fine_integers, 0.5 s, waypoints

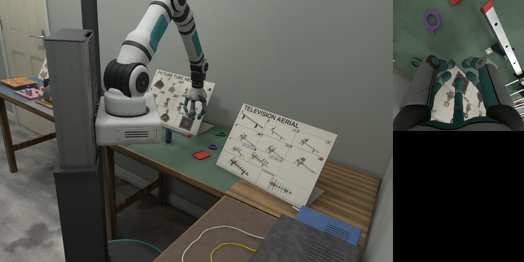R 396 412 136, 0 0 -100, -61 79 0, 33, tips 0 -25 146, 23 -8 146, 14 20 147, -14 20 146, -23 -7 146. Base. Camera 52 -974 676, 23 89 -40, 97 -22 7
39626,41203,13647,10099,-29711,18,3324,0,-2454,14638,2328,-761,14650,1444,1998,14657,-1439,2004,14636,-2273,-747,14647,0,0,0

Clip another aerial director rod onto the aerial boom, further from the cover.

50045,39993,11999,130,-31373,-18,3589,0,-2628,14637,2470,-836,14653,1514,2138,14659,-1510,2147,14640,-2432,-827,14601,0,3,1
